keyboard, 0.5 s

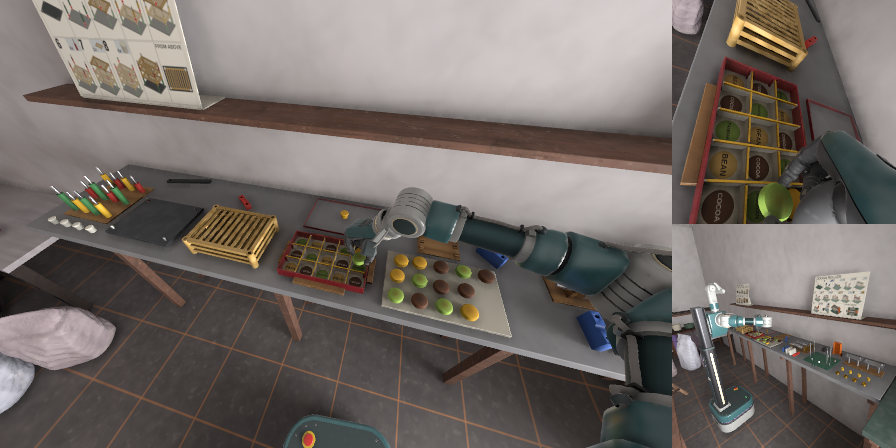R 61 487 353, 6 100 -5, -74 8 67, 18, tips 15 24 124, 16 68 125, 6 45 66, -10 42 58, -21 41 53. Base. Head 9 46. Camera 543, 0 72 70, 100 0 0

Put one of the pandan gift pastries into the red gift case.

> a1 f7 x15 thumb 1 1 0
